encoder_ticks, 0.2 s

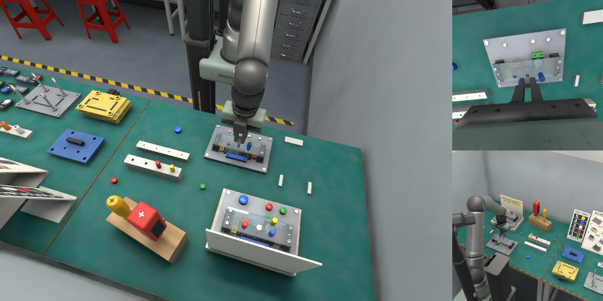R joints 69 26 -10 115 7 39 10, 143 -447 916, 0 0 -100, 100 -5 0, 11. Torso joints 520. Base. Camera 184 -849 1440, -11 55 -83, 97 26 4
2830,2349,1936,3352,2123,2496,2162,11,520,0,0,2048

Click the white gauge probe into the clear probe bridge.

2806,2357,1907,3354,2146,2491,2255,0,520,0,0,2048
